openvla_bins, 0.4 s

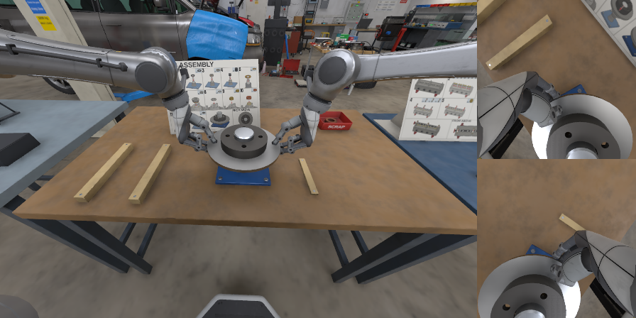R 117 -49 501, -79 40 47, 61 63 48, 3, tips 19 50 129, 27 69 137, 7 68 137, -11 47 60. L -79 -55 504, 79 43 43, 61 -61 -51, 2, tips 19 -50 129, 27 -69 136, 7 -68 137, -11 -47 60. Base. Camera 412, 0 -74 -67

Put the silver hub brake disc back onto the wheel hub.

131 147 145 128 128 128 0 128 128 128 128 128 128 128 128 128 128 128 128 125 147 145 128 128 128 0 128 128 128 128 128 128 128 128 128 128 128 128 128 128 128
